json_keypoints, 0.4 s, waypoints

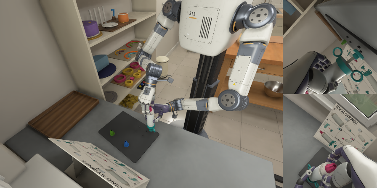R 471 -15 208, -2 5 -100, 95 32 0, 32, tips 15 22 124, 24 69 125, 7 69 125, -10 43 56, -22 42 51. L 469 -16 128, 96 27 4, -27 96 5, 36, tips 15 -20 124, 21 -71 125, 5 -71 126, -13 -72 121, -28 -68 109. Camera 840 399 787, -47 -61 -64, -76 65 -6
{"right": {"points": [473.8, -21.0, 328.2, 447.0, -23.8, 208.4, 495.9, -7.1, 208.2], "thumb": [14.9, 22.1, 124.3], "index": [23.7, 68.6, 125.1], "middle": [6.9, 69.1, 125.1], "ring": [-9.9, 43.0, 56.1], "little": [-22.0, 42.2, 50.8]}, "left": {"points": [354.0, -48.5, 123.4, 461.8, 11.0, 129.0, 477.1, -42.7, 126.4], "thumb": [15.2, -20.2, 124.4], "index": [21.4, -70.9, 125.1], "middle": [4.5, -71.2, 125.6], "ring": [-12.7, -71.7, 121.5], "little": [-28.2, -68.5, 109.1]}}

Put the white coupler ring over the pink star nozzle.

{"right": {"points": [470.2, -19.8, 327.3, 452.3, -11.3, 207.5, 488.8, -18.2, 207.3], "thumb": [17.9, 40.3, 120.3], "index": [22.9, 59.3, 123.4], "middle": [6.6, 61.2, 122.8], "ring": [-10.1, 42.5, 55.9], "little": [-21.6, 42.2, 50.7]}, "left": {"points": [354.0, -48.1, 124.1, 463.7, 4.3, 129.4, 475.0, -35.0, 127.6], "thumb": [15.5, -52.2, 114.3], "index": [20.7, -54.1, 120.4], "middle": [4.2, -63.7, 123.2], "ring": [-12.5, -67.1, 120.5], "little": [-27.2, -67.4, 109.1]}}
